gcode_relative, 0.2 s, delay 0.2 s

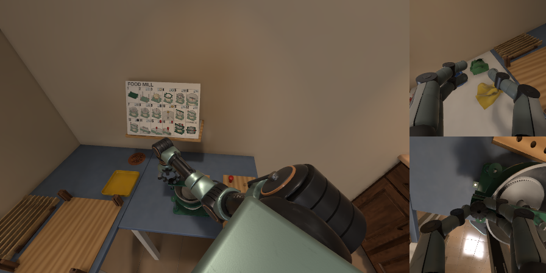R 555 -299 202, 0 0 -100, -62 -79 0, 19, tips 0 -18 145, 12 17 146, -12 18 146. L 508 367 364, 84 43 -34, 29 -87 -39, 32, tips 0 25 145, 12 -24 147, -12 -24 147. Base. Head -48 40. Camera 111 -63 896, 51 -57 -64, -75 -66 0

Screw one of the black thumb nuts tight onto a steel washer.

T1 G91 G1 X0.0 Y0.0 Z0.0 A0.0 B0.0 C-5.4 S3.7
T2 G91 G1 X0.0 Y0.0 Z0.0 A0.0 B0.0 C0.0 S32.8
